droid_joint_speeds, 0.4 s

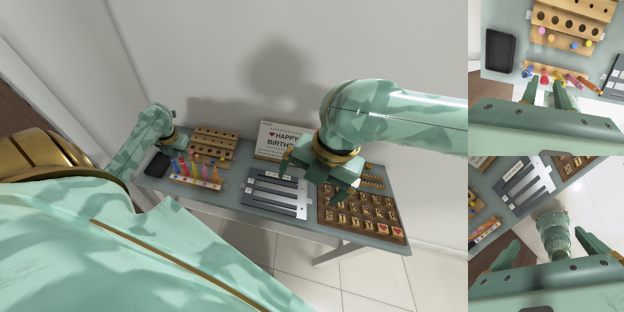R joints 100 9 -97 106 126 -99 126, 347 26 1130, 0 0 -100, 0 -100 0, 110. L joints -10 30 23 120 80 -131 -115, 310 453 965, 17 6 -98, 36 -93 0, 30. Torso joints 457. Base. Camera 92 45 1488, 50 36 -79, 59 -81 0

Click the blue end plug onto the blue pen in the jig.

[0.00, 0.00, 0.00, 0.00, -0.01, 0.00, 0.00, 0.00, 0.48, -0.03, -0.40, -0.39, -0.25, 0.08, 0.02, 0.73, 0.002, 0.000, 0.000, 0.000]
